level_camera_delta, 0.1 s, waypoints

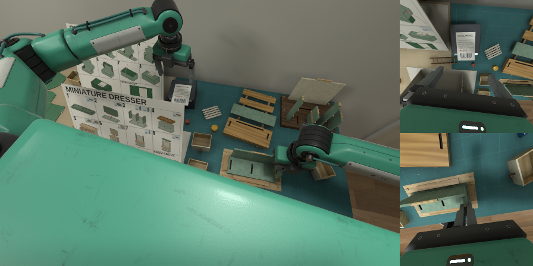R 286 628 192, 1 100 0, 98 -1 -21, 5. L -87 492 494, 0 100 0, 95 0 -32, 110. Base. Camera 724, 0 89 47, 100 0 0

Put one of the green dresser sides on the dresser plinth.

R500500500500500500495 L500500501500500500500
